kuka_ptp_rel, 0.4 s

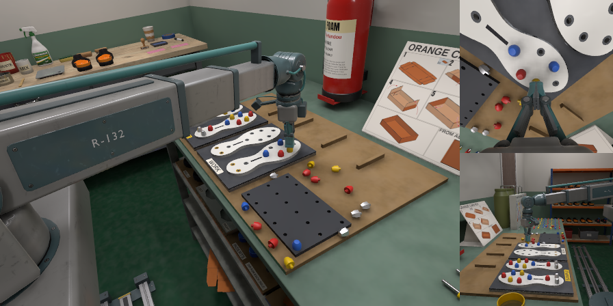R joints -22 83 117 112 0 -83 67, 686 251 66, 1 0 -100, 71 71 0, 0. Torso joints 706. Base. Camera 252 -359 525, 31 78 -54, 89 -44 -12

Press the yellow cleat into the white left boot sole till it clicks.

PTP_REL {A1 1.98, A2 2.55, A3 -6.7, A4 -6.7, A5 1.54, A6 -2.98, A7 -2.09}
GRIP(26.0)
